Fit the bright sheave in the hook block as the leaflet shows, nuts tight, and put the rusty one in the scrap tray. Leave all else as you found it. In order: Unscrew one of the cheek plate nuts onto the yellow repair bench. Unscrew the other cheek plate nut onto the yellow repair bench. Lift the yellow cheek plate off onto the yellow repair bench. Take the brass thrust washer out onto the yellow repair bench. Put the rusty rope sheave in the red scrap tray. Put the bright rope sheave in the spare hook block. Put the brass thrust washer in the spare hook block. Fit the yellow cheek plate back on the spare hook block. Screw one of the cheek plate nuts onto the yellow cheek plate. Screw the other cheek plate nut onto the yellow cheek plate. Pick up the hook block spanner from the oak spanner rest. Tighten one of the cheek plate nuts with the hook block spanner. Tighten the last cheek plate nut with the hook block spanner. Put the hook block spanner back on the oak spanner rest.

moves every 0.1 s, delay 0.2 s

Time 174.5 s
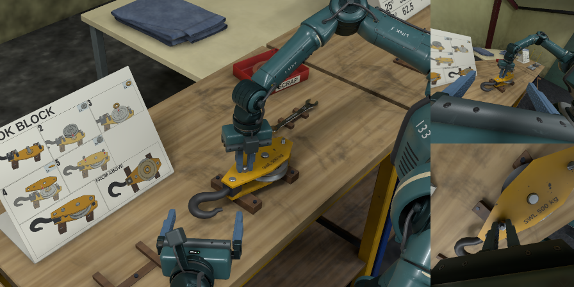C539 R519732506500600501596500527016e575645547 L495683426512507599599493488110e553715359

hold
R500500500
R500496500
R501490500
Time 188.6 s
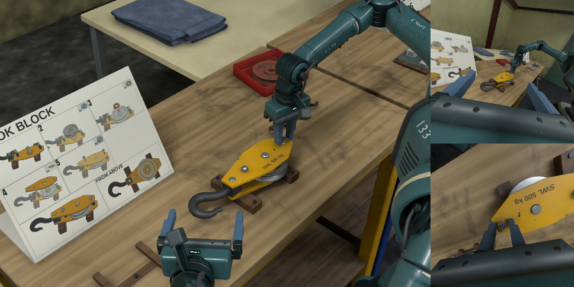C539 R545730533500600501441501419028e604655577 L495683426512507599599493488110e553715359

R500500500501443499500
R500500500501456500472
R500500500500479500500
hold
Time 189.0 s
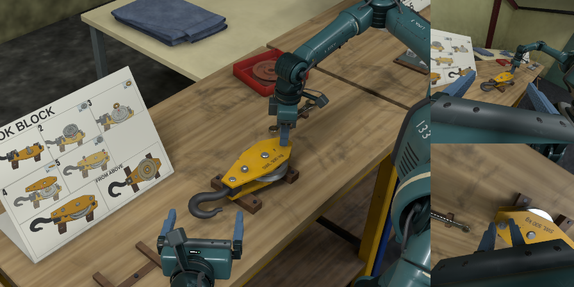C539 R545730533500600501511501401028e604657577 L495683426512507599599493488110e553715359

R500500500
hold
hold
hold
hold
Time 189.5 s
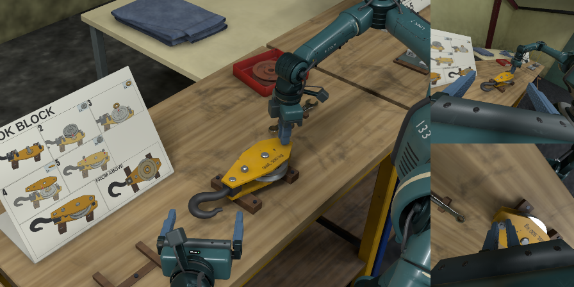C539 R545730533500600500521500402016e604657577 L495683426512507599599493488110e553715359

R500500500500523500500e499496499
R500500500500547500500
R500500500500554500500
R500500500499554501500e501497500
R500500500499555501500
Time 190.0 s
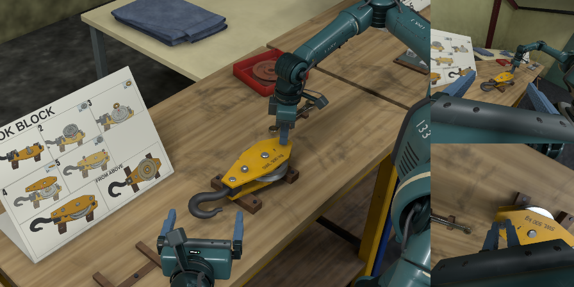C539 R545730533501600501466501406016e604656577 L495683426512507599599493488110e553715359

R500500500500555501500
R500500500500555501500
R500500501499555501500e500496499
R500500501499554501500
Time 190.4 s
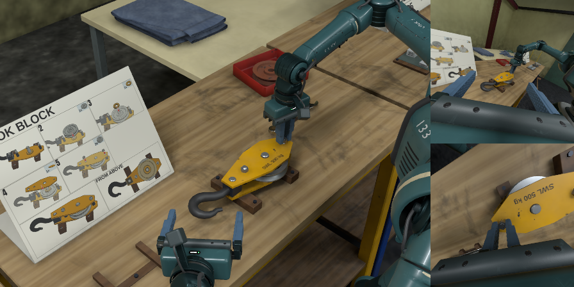C539 R545730533501600501404501472016e604655577 L495683426512507599599493488110e553715359

R500500501500555501500
R500500501500556501500
R500500501500554501500e501496500
R500500501500554501500
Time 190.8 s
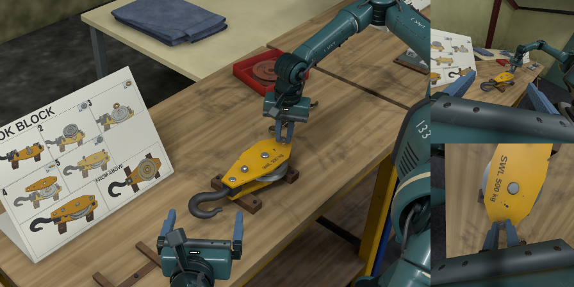C539 R545730533501600500410501544016e603654576 L495683426512507599599493488110e553715359

R501500501500555501500
R501500501500555501500
R501500500500555501500e500495499
R501500500500555501500
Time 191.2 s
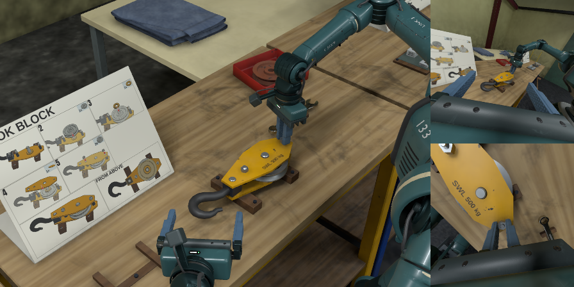C539 R545730533501600500482500598016e603653576 L495683426512507599599493488110e553715359

R501500500500555501500
R501500500500555500500e500495499
R501500500500555500500
R500500500499554501500
